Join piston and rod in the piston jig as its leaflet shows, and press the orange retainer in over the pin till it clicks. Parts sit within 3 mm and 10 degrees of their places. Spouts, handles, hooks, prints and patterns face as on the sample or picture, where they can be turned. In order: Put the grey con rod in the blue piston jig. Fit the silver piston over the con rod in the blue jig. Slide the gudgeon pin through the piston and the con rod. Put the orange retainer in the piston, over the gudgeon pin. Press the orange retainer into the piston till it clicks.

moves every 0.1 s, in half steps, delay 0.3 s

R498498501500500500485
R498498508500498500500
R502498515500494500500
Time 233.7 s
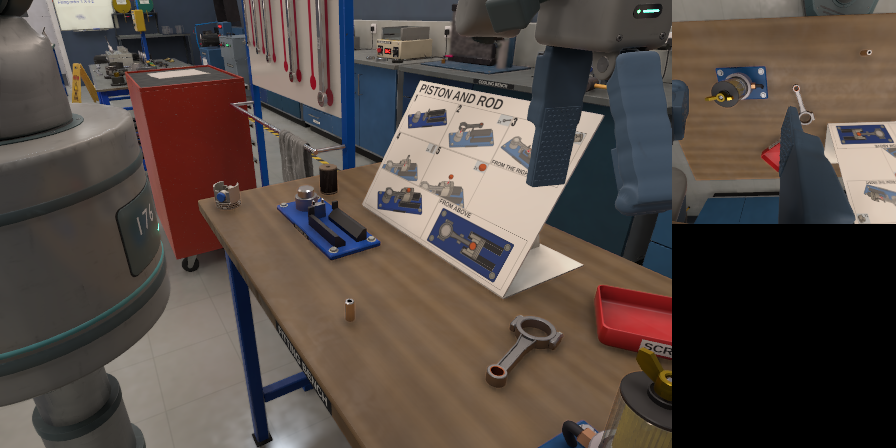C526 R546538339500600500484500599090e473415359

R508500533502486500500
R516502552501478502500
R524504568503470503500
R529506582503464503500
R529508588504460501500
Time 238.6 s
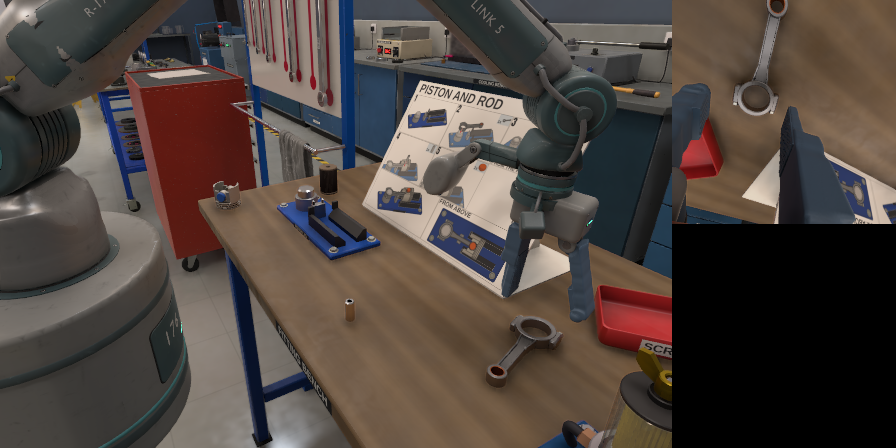C526 R560592376495600506429492570075e486472375

hold
hold
R498506500
R498514500
R500528500
R501538502
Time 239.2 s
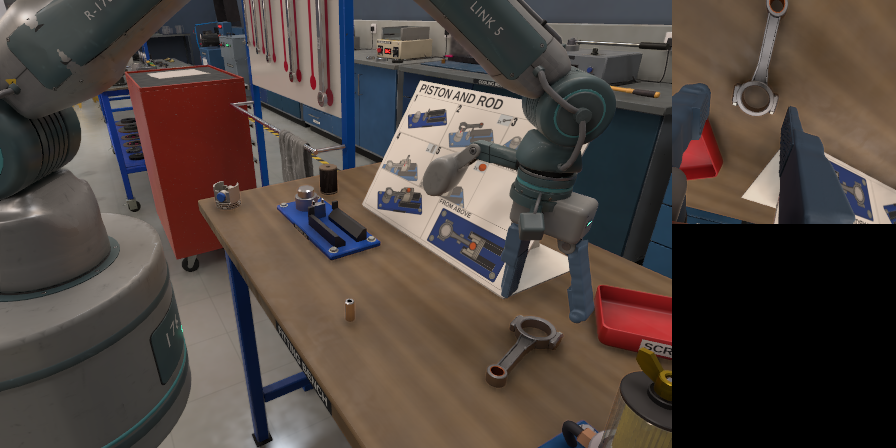C526 R560592376495600506429492570075e486473375

R500542502
R500538500
R500530498
R500524498
R500514498
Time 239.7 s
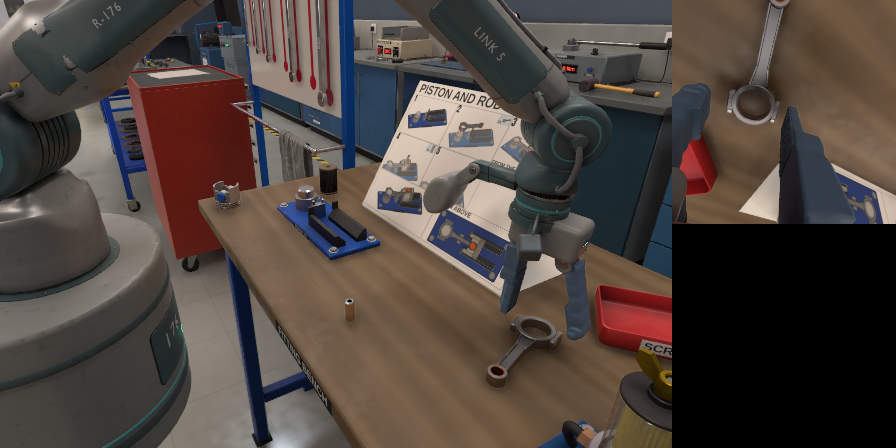C526 R560600376494600506429492570075e489477375

R500506498
hold
R500500498
R500500498500500500475
hold
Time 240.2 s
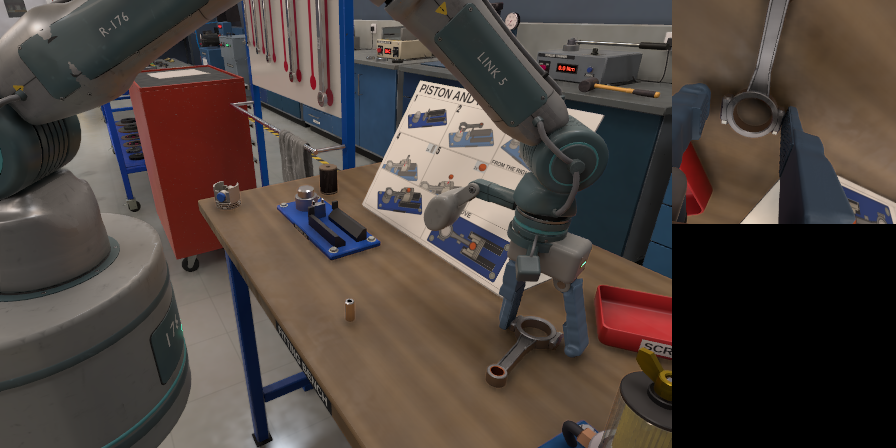C526 R561605376494600506429492570075e491480374

hold
hold
hold
hold
R498490500
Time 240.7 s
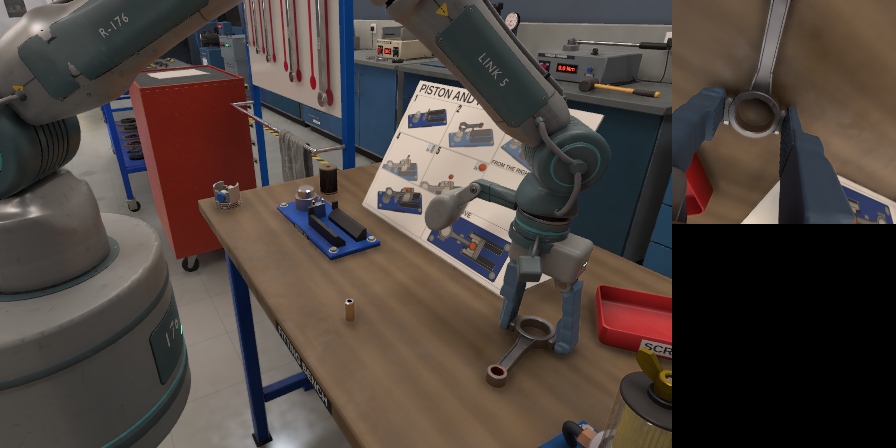C526 R561605376494600506429492570062e491481374

R496478499498498500500
R485454502498492500500
R469438509499484498500
R444440525499476498500
R421458544498472500500
R413472566498470501500
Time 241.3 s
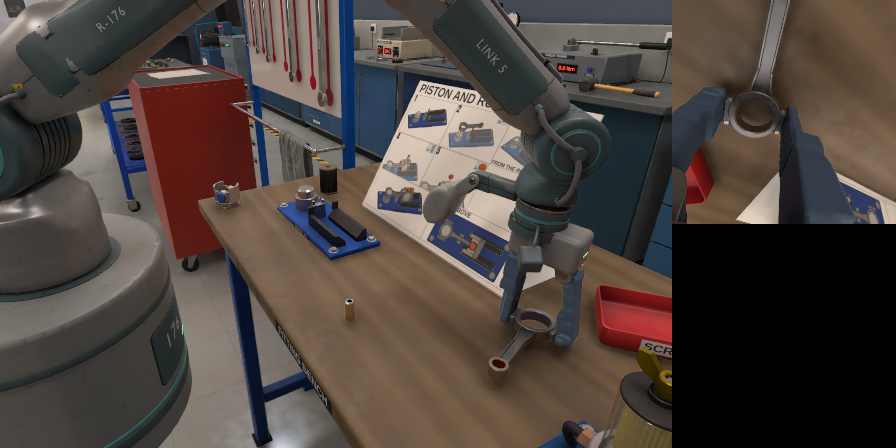C526 R560600376494600505427492568062e489478374

R417478580500470502500
R424480586500470502500
R426482586500470500500
R426482588500470500500
R426480588500470500500
